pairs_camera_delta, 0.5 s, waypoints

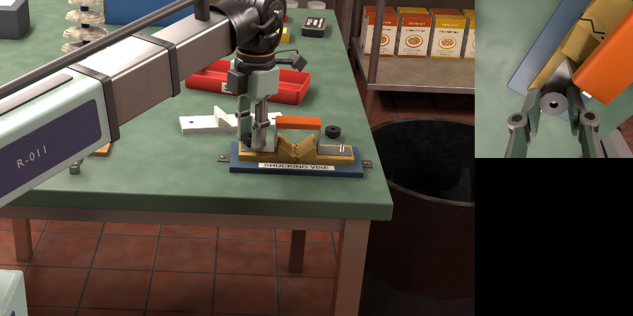R 24 -39 1376, -4 88 47, 61 39 -69, 28. Base. Camera 653, 4 -88 -46

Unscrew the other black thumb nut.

position x=-1 y=+0 z=+0 rotation rx=-1.6 ry=+40.3 rz=+21.2 grip=+15 | base forward=+0 left=+1 turn_left=+0.0
